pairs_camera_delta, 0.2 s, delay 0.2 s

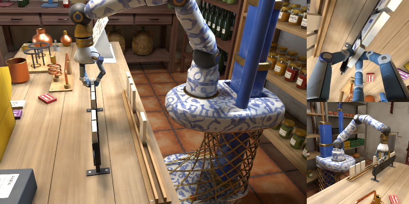R -238 -71 970, 1 87 49, -97 13 -20, 11, tips 0 -19 146, 7 8 143, -8 8 143. Base. Camera 577, 5 -87 -48

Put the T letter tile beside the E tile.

position x=+2 y=-18 z=-9 grip=+23 thumb thumb_x=+0 thumb_y=-9 thumb_z=+0 index index_x=+14 index_y=+5 index_z=+2 middle middle_x=-13 middle_y=+5 middle_z=+2 | base forward=+0 left=+0 turn_left=+0.0
